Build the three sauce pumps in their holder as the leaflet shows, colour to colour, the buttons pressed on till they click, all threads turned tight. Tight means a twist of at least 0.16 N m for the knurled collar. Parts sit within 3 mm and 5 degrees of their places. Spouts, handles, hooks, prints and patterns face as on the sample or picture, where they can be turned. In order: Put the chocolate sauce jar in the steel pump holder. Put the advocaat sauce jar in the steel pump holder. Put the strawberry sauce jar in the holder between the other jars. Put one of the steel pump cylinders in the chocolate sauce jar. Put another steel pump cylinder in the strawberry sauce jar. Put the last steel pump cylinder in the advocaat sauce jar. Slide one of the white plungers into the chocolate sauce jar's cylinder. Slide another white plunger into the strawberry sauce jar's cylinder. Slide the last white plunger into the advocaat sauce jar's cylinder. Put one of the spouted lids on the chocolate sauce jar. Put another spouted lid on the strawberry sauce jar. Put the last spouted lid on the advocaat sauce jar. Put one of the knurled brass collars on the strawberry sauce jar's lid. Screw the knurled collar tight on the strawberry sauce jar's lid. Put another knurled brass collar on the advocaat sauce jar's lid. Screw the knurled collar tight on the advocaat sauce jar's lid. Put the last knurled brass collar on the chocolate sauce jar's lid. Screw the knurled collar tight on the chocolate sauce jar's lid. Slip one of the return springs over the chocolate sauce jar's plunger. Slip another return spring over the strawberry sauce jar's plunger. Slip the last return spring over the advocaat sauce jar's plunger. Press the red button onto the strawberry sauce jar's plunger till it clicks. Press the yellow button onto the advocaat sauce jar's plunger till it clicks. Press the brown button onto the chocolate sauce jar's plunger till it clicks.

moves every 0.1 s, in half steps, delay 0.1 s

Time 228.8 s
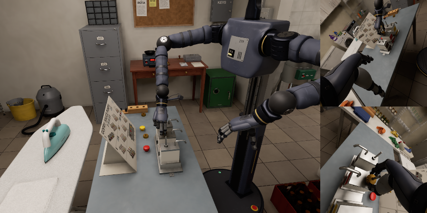C527 R501665491498600499491499400026t514526624i524567625m506566625r490543556l478541551e504565575 L570622408500600500587500450096t515512623i521394624m504394625r487393622l472396602e664552404

R501500502500532500500
R502502499500558500500e523578541
R501500502500578500500
R501500502500594503500e533580499
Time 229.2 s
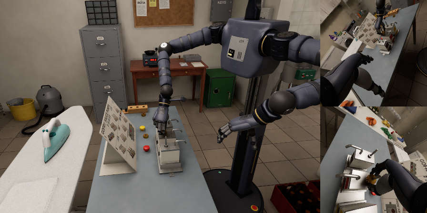C527 R501666491498600501464500407026t515526624i524567625m506566625r490543556l478541551e506577583 L570622409500600500587500450096t515512623i521394624m504394625r487393622l472396602e664552404

R500500500500604503500
R502500499500608500500e534560444
R502500499500610500500
R502500499501610502500e540544416
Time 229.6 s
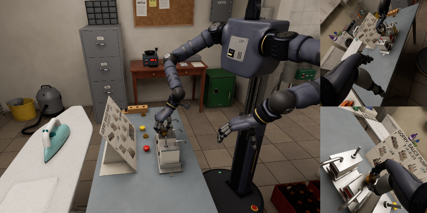C527 R501665491499600501410499456026t516526624i524567625m506566625r490543556l478541551e514592579 L570622409500600500587500450096t515512623i521394624m504394625r487393622l472396602e664552404

R503500497503608500500
R503500497502608499500
R503500497502608499500e550518409
R504500499503594500500
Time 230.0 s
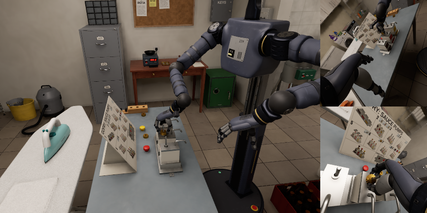C527 R501666491500600502406499535026t516526624i524567625m506566625r490543556l478541551e523601561 L570622409500600500587500450096t515512623i521394624m504394625r487393622l472396602e664552404

R504500499503572500500e526488433
R503500500502542499500
hold
hold
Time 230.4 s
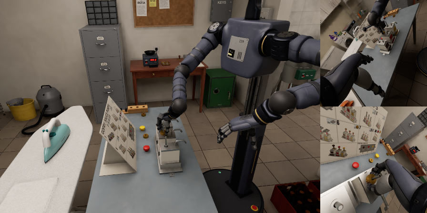C527 R501666491501600502438499578026t516526624i524567625m506566625r490543556l478541551e529600547 L570622408500600500587500450096t515512623i521394624m504394625r487393622l472396602e664552404

hold
R502500499500498500500t503522493i498486496m499492497e493492501
R502500499498496501500t501509498i499495499m500497499e490490503
R500500500498492501500t500499500i500501500m500501500e488492507
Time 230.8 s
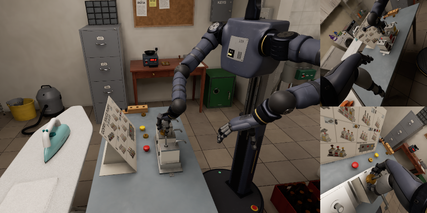C527 R501666491501600502438499578026t516526624i524567625m506566625r490543556l478541551e529600547 L570622409500600500587500450096t515512623i521394624m504394625r487393622l472396602e664552404

R500500500499486498500t500498500i500502500m501502500e486492511
R500498500499470498500t500497500i500503500m500503500
R497498500497452500500t500496500i500503500m500504500
R497498500498430501500t499496500i500504500m500506500r500499502l500498502
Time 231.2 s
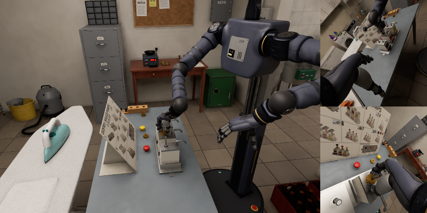C527 R501665491501600501428500570031t516523624i524570626m507569625r490543556l478541551e526598550 L570622409500600500587500450096t515512623i521394624m504394625r487393622l472396602e664552404

R498500501498410501500r500498506l500498505
R500500503497400500500m500502500r500499505l501498505
R500500503499398498500r500499503l500500502
R500498503500398500500r500498503l500500502e461458575
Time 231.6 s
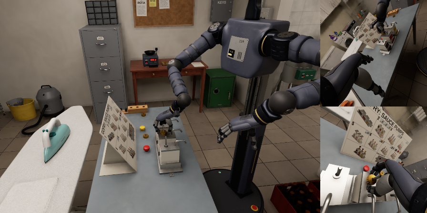C527 R501666491500600500401500514040t516520624i524574626m506574625r490541560l478539555e518596565 L570622409500600500587500450096t515512623i521394624m504394625r487393622l472396602e664552404

R500500500500398500500r500498503l500500502
R500500500499398498500r500499503l501499503e469450561
R500500500499398498500r500500502l501500502
R497498500499398498500e468422518
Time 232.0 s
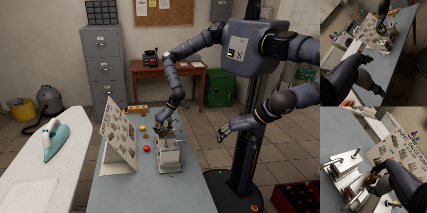C527 R501666491500600501419501441040t516520624i524574626m506574625r490539564l478539558e510586579 L570622409500600500587500450096t515512623i521394624m504394625r487393622l472396602e664552404

R497498500499406498500r500501501l500500501e468404482
R494496499497436500500r500501501l500500501
R496498498497468500500
R499500498499482498500
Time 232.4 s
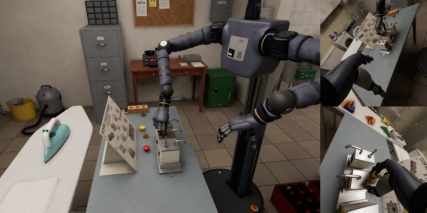C527 R501666491499600500472500404040t516520624i524574626m506574625r490540566l479539559e505570579 L570622409500600500587500450096t515512623i521394624m504394625r487393622l472396602e664552404

R497498500500484500500
R497498500500484500500
R500500500502486499500
R502500499502484499500
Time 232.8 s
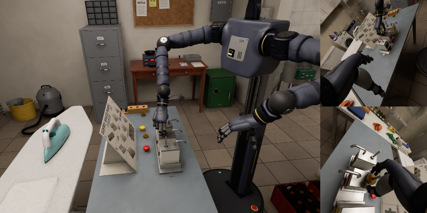C527 R501665491500600500485500401040t516520624i524574626m506574625r490540566l479539560e504564574 L570622409500600500587500450096t515512623i521394624m504394625r487393622l472396602e664552404

R500500500500484500500
R496498498498486501500
R497498500498486501500e507474464 Le500502500
R500498500500484500500e506482472 Le499502498
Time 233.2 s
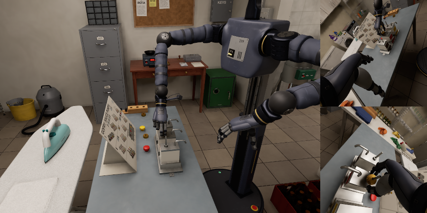C527 R501665491500600500496500400040t516520624i524574626m506574625r490540566l479539560e504556565 L570622408500600500587500450096t515512623i521394624m504394625r487393622l472396602e664552404

R501498502500482500500e502498490
R501500502502466499500e502506493 Le498500501
R500502500502434499500
R501502502502416499500e508536481
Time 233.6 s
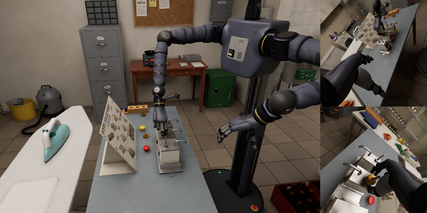C527 R501665491500600499514499401040t516520624i524574626m506574625r490540566l479539560e505555562 L570622409500600500587500450096t515512623i521394624m504394625r487393622l472396602e664552404

R501500502500424500500e505550493
R498502504500446500500
R500500503500474500500
hold
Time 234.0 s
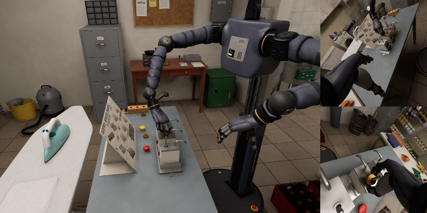C527 R501665491500600500562500422040t516520624i524574626m506574625r490540566l479539560e507562559 L570622408500600500587500450096t515512623i521394624m504394625r487393622l472396602e664552404

hold
hold
Rt499505500i500494500m500495500
hold
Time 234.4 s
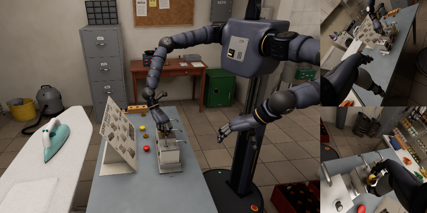C527 R501665491500600500564500423040t516520624i524574626m506574625r490540566l479539560e507562558 L570622409500600500587500450096t515512623i521394624m504394625r487393622l472396602e664552404

R498500501i500493499m500495500
Rt500504500i500493499m500495500
Rt500499500i500499500m499500500
Rt501508498i499496499m500498499r500500499l500500499
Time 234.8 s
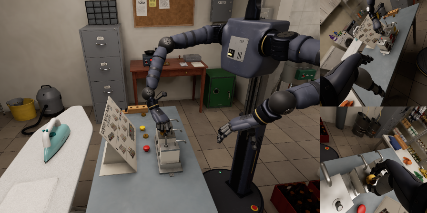C527 R501665491500600500564500423030t515523624i524567625m506568625r490540566l479539560e507562558 L570622409500600500587500450096t515512623i521394624m504394625r487393622l472396602e664552404

Rt502517496i498493498m500494498r500500497l500500497
Rt502523493i498489497m500490496l501500497
R500500500500506500500r500500497e497504513
R502500499500522500500t503522494i499487497m500490497r500500497l501501497e493504529
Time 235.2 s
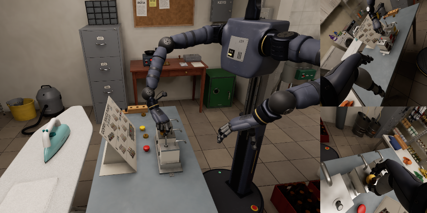C527 R501665491500600500564500423027t515526624i524567625m506567625r490540563l479539557e507563558 L570622409500600500587500450096t515512623i521394624m504394625r487393622l472396602e664552404

R501500502500536500500e489500534
R501500502500542500500r500500497l500500498e490496536
R500500500500536500500m499490496r500500497l500500498
R500500500500518500500
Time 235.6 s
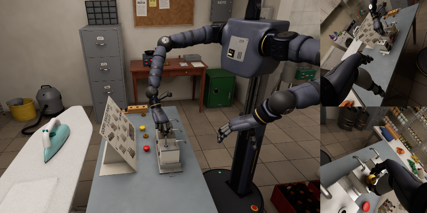C527 R501665491500600500542500409026t514526624i525566626m507567625r491540560l479540554e505563565 L570622409500600500587500450096t515512623i521394624m504394625r487393622l472396602e664552404

hold
Rt504522493r499501498l500501498
hold
hold
Rr500502499l500501499
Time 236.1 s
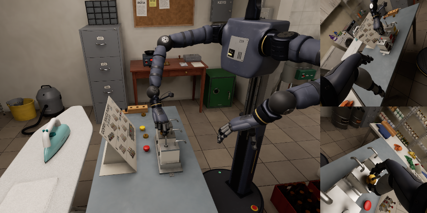C527 R501665491500600500538500407026t514526624i525567626m506567625r490541557l478541551e505562566 L570622409500600500587500450096t515512623i521394624m504394625r487393622l472396602e664552404

Re502488486
R502500499e504478479
Re504482479
hold
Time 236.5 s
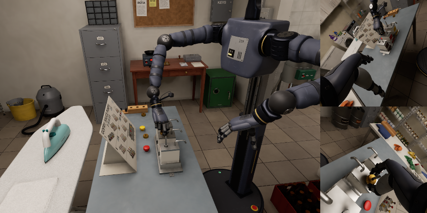C527 R501665491500600500538500407026t515526624i525566626m506567625r490542556l478542551e505560563 L570622409500600500587500450096t515512623i521394624m504394625r487393622l472396602e664552404

Re502492493
hold
hold
Rt503519495i498489497m500492498
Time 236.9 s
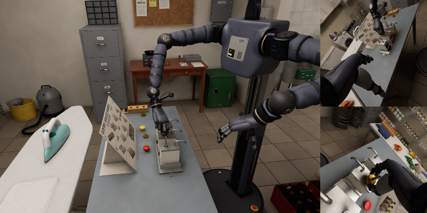C527 R501665491500600500538500408028t514525624i524567626m506567625r490543556l478542551e505558561 L570622409500600500587500450096t515512623i521394624m504394625r487393622l472396602e664552404

Rt501508498i499496499m500497499
Rt500499500i500501500m500501500
Rt500498500i500502500m500502500
Rt500498500i500503500m500503500
Rt500497500i500504500m500504500
Rt501494500i500508500m500506500r500500503l500499503
Rt501496500i499506500r500499504
Rr500497504l501498506
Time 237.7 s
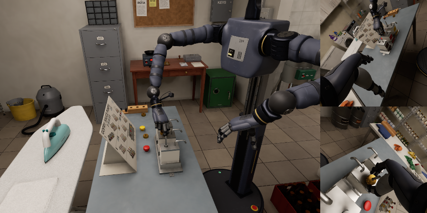C527 R501665491500600500538500407037t514520624i525573626m506572625r490542557l478541551e505558561 L570622409500600500587500450096t515512623i521394624m504394625r487393622l472396602e664552404

Ri499500499r500498505
Rr500499505l500500503
Rr500501503l500500502
Rr500500502l500500502
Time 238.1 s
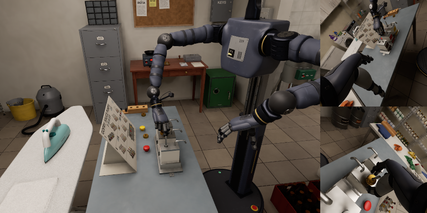C527 R501665491500600500538500407042t515518624i523575625m506575625r490540563l479539557e505558561 L570622409500600500587500450096t515512623i521394624m504394625r487393622l472396602e664552404

Rr500500502
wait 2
R500492503
R500480503
R500452500e494464518
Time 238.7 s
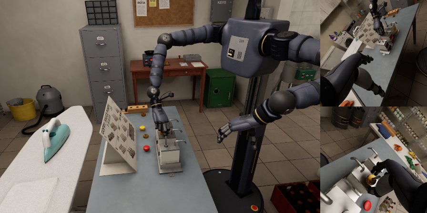C527 R501665491500600500538500408042t515518624i523575625m506575625r490540566l478539559e505558562 L570622409500600500587500450096t515512623i521394624m504394625r487393622l472396602e664552404

R500424500e491448528
R500398500e494426528
R500384500e499416531
R501402502e503430526
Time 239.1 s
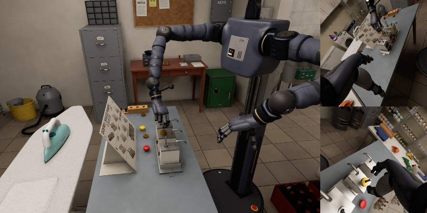C527 R501650491500600500538500407042t515518624i523575625m506575625r490540566l478539559e504546566 L570622409500600500587500450096t515512623i521394624m504394625r487393622l472396602e664551404

R500432500e505450516
R500466500
R500488500
hold
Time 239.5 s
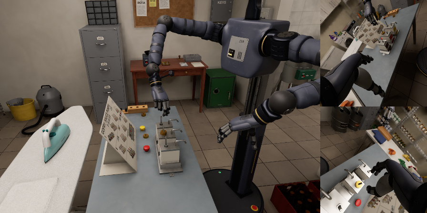C527 R501634491500600500538500407042t515518624i523575625m506575625r490540566l478539559e505535570 L570622409500600500587500450096t515512623i521394624m504394625r487393622l472396602e664552404

hold
R500502500
R500502497
R502500490496500501500
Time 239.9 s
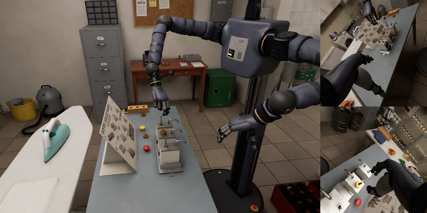C527 R501634491500600500538500407042t515518624i523575625m506575625r490540566l478539559e505535570 L570622409500600500587500450096t515512623i521394624m504394625r487393622l472396602e664552404

R506500482491498502500
R510502471485498504500e497514497
R511504460481498505500e497524493
R512502452478498508500e496530495
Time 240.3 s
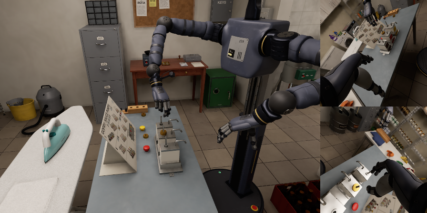C527 R502634487498600494539495408042t515518624i523575625m506575625r490540566l478539559e504537570 L570622409500600500587500450096t515512623i521394624m504394625r487393622l472396602e664552404

R512502444475498510500e496536495
R511500440473500511500e496542495
R507498438472504513500e497544497
R501494438471510515500e497552500
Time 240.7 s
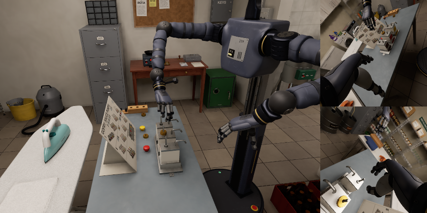C527 R504634474492597476541481411042t515518624i523575625m506575625r490540566l478539559e504544569 L570622409500600500587500450096t515512623i521394624m504394625r487393622l472396602e664552404

R492492439474514519500e498554501
R482490445478518520500
R472488456486524521500e503558500
R461486467492528519500e505558509
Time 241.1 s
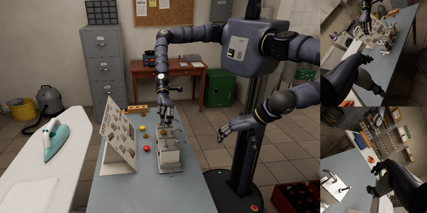C527 R502632460477589460535470411042t515518624i523575625m506575625r490540566l478539559e504555568 L570622409500600500587500450096t515512623i521394624m504394625r487393622l472396602e664552404

R455488482501530517500e506560508
R449494500508530514500e508560514
R453500518516526507500e510558515
R459506533524520501500e511554517
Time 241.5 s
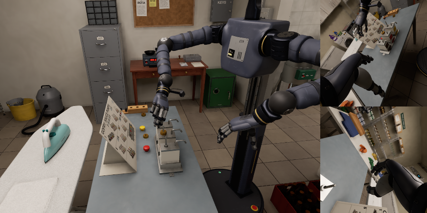C527 R492630456458585468518474405042t515518624i523575625m506575625r490540566l478539559e505567569 L570622409500600500587500450096t515512623i521394624m504394625r487393622l472396602e664552404

R472514545531512493500e513552516
R487518551534504488500e514550514
R503520554533494484500e515546516
R515518557529486479500e515542516
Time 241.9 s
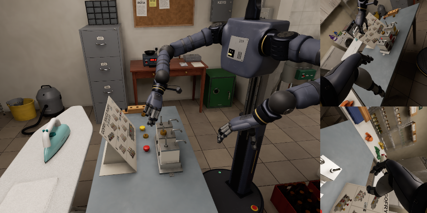C527 R486633466460591491508494400042t515518624i523575625m506575625r490540566l478539559e508578573 L570622409500600500587500450096t515512623i521394624m504394625r487393622l472396602e664552404

R522512556524480476500e515540519
R528508554518474475500e515538516
R530502550513470474500e514532514
R529498543507470474500e514528512
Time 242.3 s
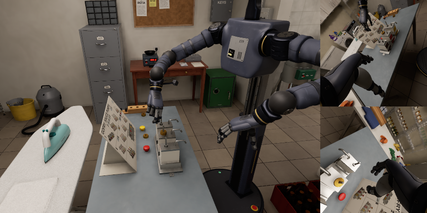C527 R491636479477597504523509403042t515518624i523575625m506575625r490540566l478539559e511587577 L570622409500600500587500450096t515512623i521394624m504394625r487393622l472396602e664552404

R527494537502470478500e513524510
R525492534499472480500e510520510
R520492528497478484500e509516508
R515494522497482487500e508514507
